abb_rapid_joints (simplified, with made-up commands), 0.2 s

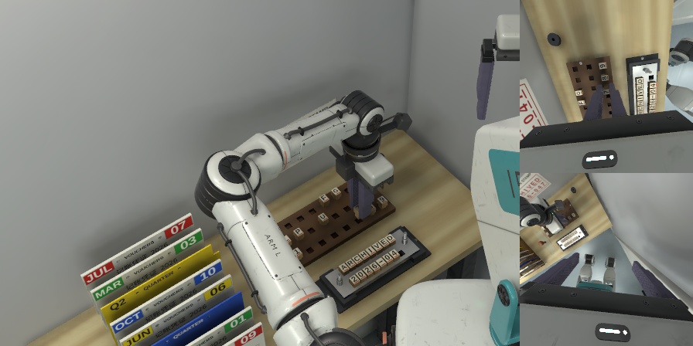R joints 145 0 -119 52 149 -107 46, 440 -32 1188, 0 0 -100, 0 -100 0, 128. L joints 107 36 -117 86 105 -75 -6, 522 219 832, 0 0 -100, -78 -63 0, 16. Torso joints 269. Camera -490 201 2149, 63 13 -76, 10 -99 -9
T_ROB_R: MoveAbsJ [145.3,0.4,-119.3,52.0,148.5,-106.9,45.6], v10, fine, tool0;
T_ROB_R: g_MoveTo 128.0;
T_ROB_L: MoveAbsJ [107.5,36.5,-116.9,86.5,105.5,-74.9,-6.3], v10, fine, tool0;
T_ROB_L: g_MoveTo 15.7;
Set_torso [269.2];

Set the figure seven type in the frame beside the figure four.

T_ROB_R: MoveAbsJ [145.3,0.4,-119.3,51.9,148.5,-106.9,45.5], v10, fine, tool0;
T_ROB_L: MoveAbsJ [109.5,36.4,-115.6,90.4,106.1,-76.7,-2.5], v150, fine, tool0;
T_ROB_L: g_MoveTo 0.0;
